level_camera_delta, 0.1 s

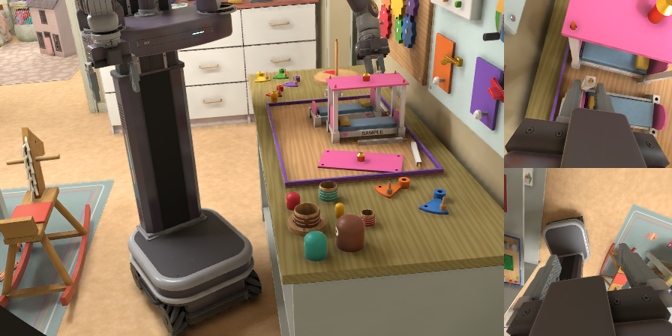R -376 413 1303, 0 100 0, -85 0 -53, 94. L 357 526 1613, 6 81 -58, -99 0 -10, 24. Base. Camera 667, -3 45 89, 100 7 0

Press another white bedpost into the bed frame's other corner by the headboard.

R500500500500500500500 L499493506 B500500500
